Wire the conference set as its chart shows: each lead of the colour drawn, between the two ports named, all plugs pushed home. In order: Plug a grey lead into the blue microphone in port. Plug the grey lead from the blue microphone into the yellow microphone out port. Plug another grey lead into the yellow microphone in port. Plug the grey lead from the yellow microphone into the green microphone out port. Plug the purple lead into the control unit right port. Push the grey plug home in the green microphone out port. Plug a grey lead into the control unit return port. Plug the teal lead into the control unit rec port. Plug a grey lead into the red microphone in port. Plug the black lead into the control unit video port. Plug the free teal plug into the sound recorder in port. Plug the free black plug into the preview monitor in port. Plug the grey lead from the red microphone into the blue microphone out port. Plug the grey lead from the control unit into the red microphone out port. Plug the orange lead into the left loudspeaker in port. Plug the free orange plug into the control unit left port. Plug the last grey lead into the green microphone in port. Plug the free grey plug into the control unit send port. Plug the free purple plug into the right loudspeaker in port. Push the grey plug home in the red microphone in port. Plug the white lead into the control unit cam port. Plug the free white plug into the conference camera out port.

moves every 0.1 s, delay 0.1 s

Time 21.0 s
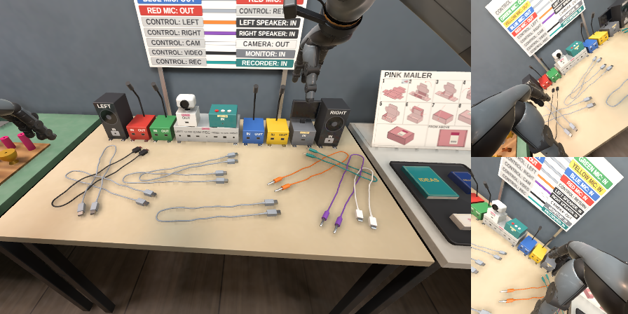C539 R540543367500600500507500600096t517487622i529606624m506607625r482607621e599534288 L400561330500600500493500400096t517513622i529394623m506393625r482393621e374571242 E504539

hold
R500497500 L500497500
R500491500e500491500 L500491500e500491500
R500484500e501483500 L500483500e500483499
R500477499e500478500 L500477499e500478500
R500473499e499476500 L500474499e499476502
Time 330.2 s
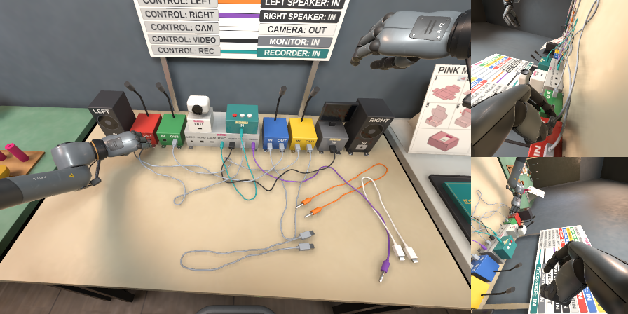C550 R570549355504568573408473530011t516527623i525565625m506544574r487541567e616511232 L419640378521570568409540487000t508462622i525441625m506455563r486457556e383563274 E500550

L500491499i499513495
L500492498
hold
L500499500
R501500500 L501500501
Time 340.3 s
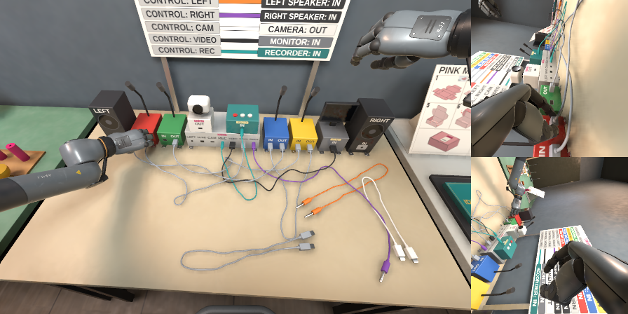C550 R570549355504568573408474530011t516527623i525565625m506544574r487541567e616511232 L420640382505568573406527481004t516469624i524442626m506456575r487460566e382564272 E500550

Lt505470487i498529484m500500497
Lt505469487i497530484m500500497r500500497
Lt506470487m500500497r500500497
Lm500500497
Lt507470487m500500497r500500497
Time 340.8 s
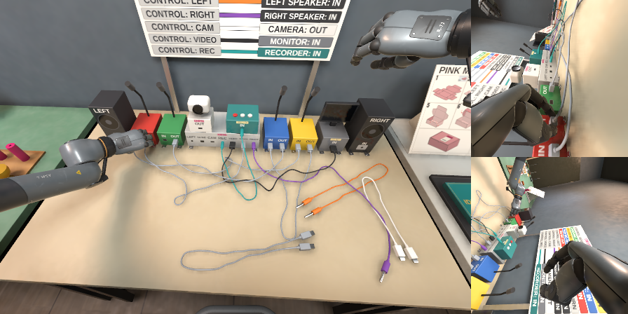C550 R570549355504568573408474530011t516527623i525565625m506544574r487541567e616511232 L420641382505568573406527481001t515467623i524443625m506456569r487460561e382564272 E500550

hold
Li498530483m500500497r500499497
hold
L500500501m500500497r500499498
L500500504
L501500506
R500501501 L501501508t507470487m500499499r500499499
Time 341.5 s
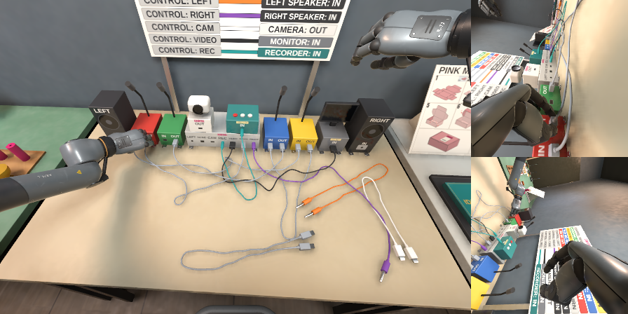C550 R570549355504568573408473530011t516527623i525565625m506544574r487541567e616511232 L420641383505568573406527481001t515467623i524443625m506456564r487459557e382564273 E500550

L500501510
L500501511
L500502511
Lt505470487
R500501503 L500502511
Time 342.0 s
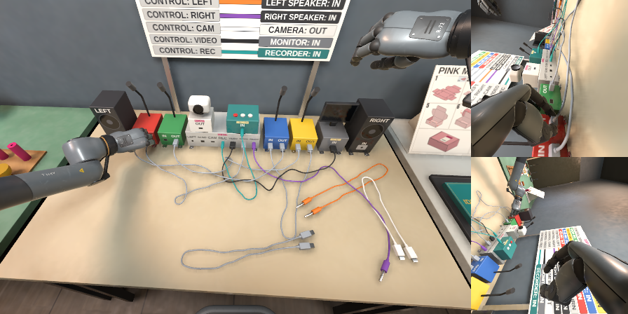C550 R570549356504568573408473530011t516527623i525565625m506544574r487541567e616511233 L421641385505568573405527482002t516467623i524443625m506455563r486458556e383565275 E500550

hold
L499501507
L499499503
L499498501
L499498500
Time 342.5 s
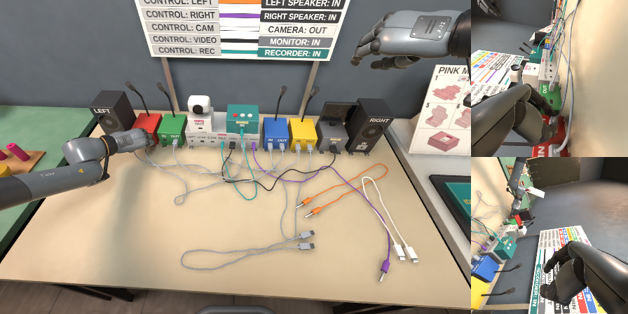C550 R570549355504568573408474530011t516527623i525565625m506544574r487541567e616511232 L421641383505569573406527481002t514468623i524444624m506455563r486458556e383565274 E500550

L499499500
R499500500 L499499500
L499499500
L499499500
R500500500
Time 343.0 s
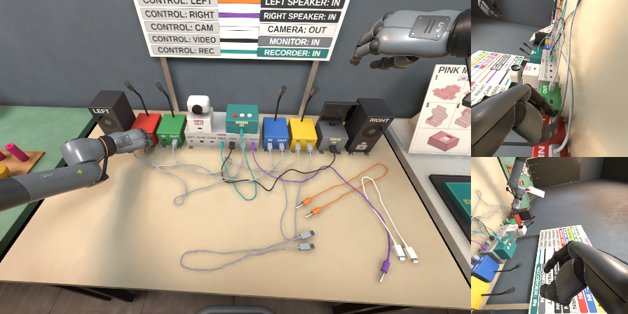C550 R570549355504568573408474530011t516527623i525565625m506544574r487541567e616511232 L420641383505568573406527481002t514468623i524444624m506455563r486458556e382565273 E500550

Lt504484495i499515493
Lt501500500i500501500
Lt500501500i500499500
Lt500502500i500499500
Lt500502500i500499499
Lt500503500i500499499
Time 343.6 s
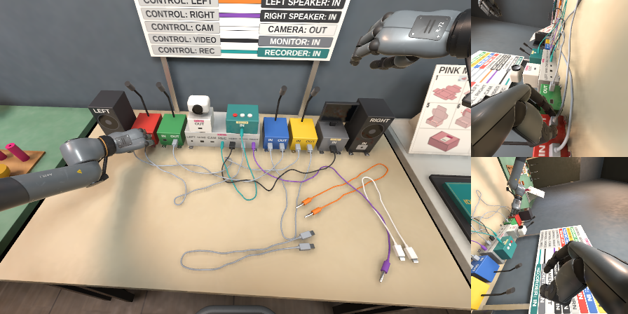C550 R570549355504568573408474530011t516527623i525565625m506544574r487541567e616511232 L420640383505568573406527481005t514469623i525441625m506455563r486458556e382564273 E500550

R501500499 L501500500t501504500i501495499m500501504r500501504
L501500500t502502500i501495500m500500506r500502506
Li500495500m500500506r500502508
Lt502500500i500498500m500500506
L500496498m500501505r500500504
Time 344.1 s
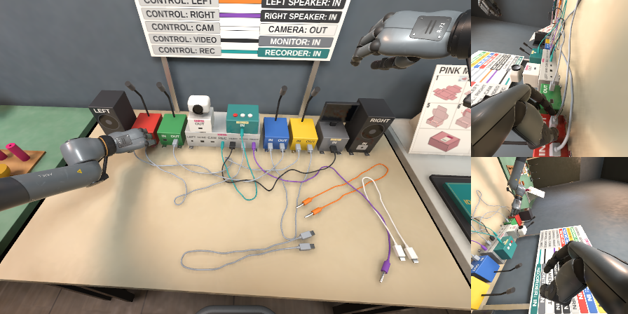C550 R570549355504568573408474530011t516527623i525565625m506544574r487541567e616511232 L420640383505568573405527481011t516473623i525435625m506455569r487460562e382565273 E500550

L500490493i500501500m500501504
L499483487
L499477482r500500501
L499475479m500500501
L499476477
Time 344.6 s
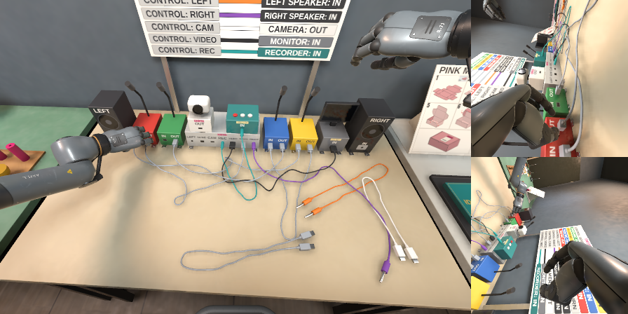C550 R570549355504568573408474530011t516527623i525565625m506544574r487541567e616511231 L420633378505568573406527481011t517473623i525435624m506457574r487460566e378559267 E500550

L499477478500501500500e491476481
L499480481e494476485
L500486487e496485488
L500494494
hold
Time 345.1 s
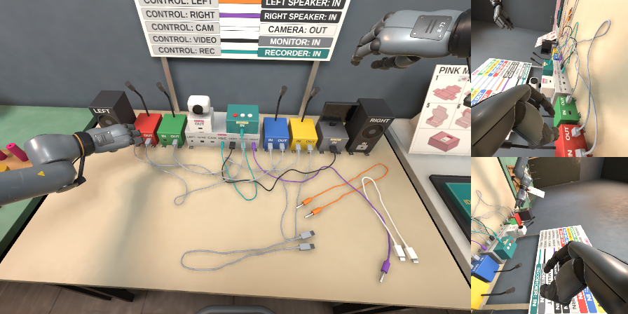C550 R570549355504568573408474530011t516527623i525565625m506544574r487541567e616511232 L420622368505568573405527482011t517473623i525435624m506457575r487460567e374548257 E500550

hold
hold
Lt500501501i500498501
Lt500509502i501488503
Lt500523502i502475502
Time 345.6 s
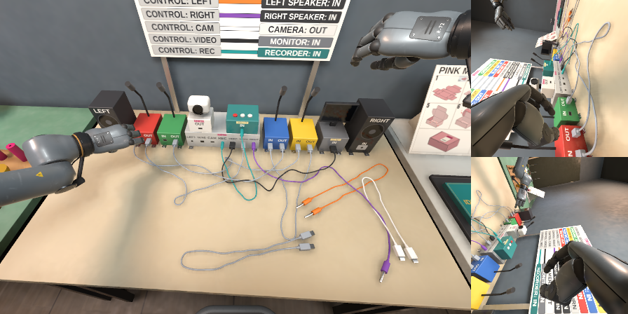C550 R570549355504568573408474530011t516527623i525565625m506544574r487541567e616511232 L420622367505568573405527482012t517474624i525433625m506457575r487460567e374548257 E500550

Lt500531500i503469500
Lt501530497i503472497
Lt500520496
hold
hold
